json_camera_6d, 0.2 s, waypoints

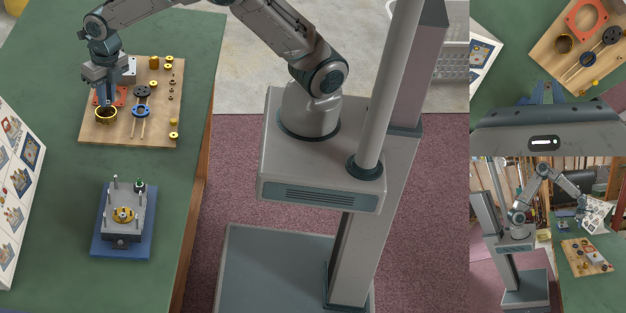R -317 -141 1796, -9 73 68, 67 -46 58, 16. Base. Camera 1286, 8 -73 -68
{"arm": {"position": [-0.317, -0.141, 1.796], "rotation": [-0.736, -0.506, 0.450, 0.671, -0.459, 0.582], "gripper": 0.016}, "base": [0.000, 0.000, 0.000]}

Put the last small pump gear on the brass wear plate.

{"arm": {"position": [-0.303, -0.107, 1.751], "rotation": [-0.622, -0.567, 0.540, 0.779, -0.377, 0.501], "gripper": 0.014}, "base": [0.000, 0.000, 0.000]}
